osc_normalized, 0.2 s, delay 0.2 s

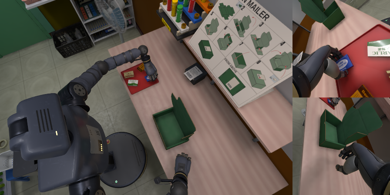R 470 -211 968, 18 -2 -98, 47 88 7, 29, tips 14 25 125, 21 69 125, 4 69 126, -13 70 122, -27 73 109. L 498 431 868, 0 0 -100, -17 99 0, 49, tips 16 -13 124, 21 -78 125, 4 -77 125, -13 -76 122, -27 -76 109. Base. Camera 353 -186 1926, 6 40 -91, 95 -31 -7

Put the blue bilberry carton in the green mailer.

[0.000, 0.000, 0.000, 0.000, 0.000, 0.000, 0.38, 0.000, 0.000, 0.000, 0.000, 0.000, 0.000, 0.000, 0.000, 0.000, 0.000, 0.000, 0.000, 0.000, 0.000, 0.000, -0.001, -0.053, 0.226, -0.001, 0.000, 0.006, 0.32, 0.003, -0.052, -0.003, 0.000, 0.029, -0.003, 0.000, -0.007, -0.002, 0.000, 0.006, 0.000, 0.000, -0.006, 0.000, 0.000, 0.000, 0.000]
